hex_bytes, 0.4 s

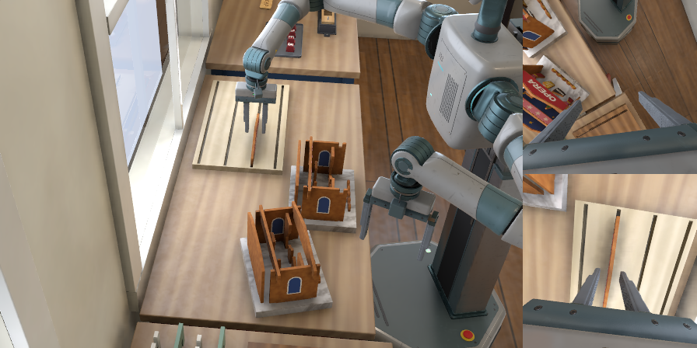R 14 1276 1710, 0 100 0, -100 0 8, 44. L 332 1086 1021, 0 100 0, 89 0 -46, 128. Base. Camera 1343, 2 65 76, 100 -3 0

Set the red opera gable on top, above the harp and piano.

8017FC88A80A7FA801F83800800800800800800000800800800
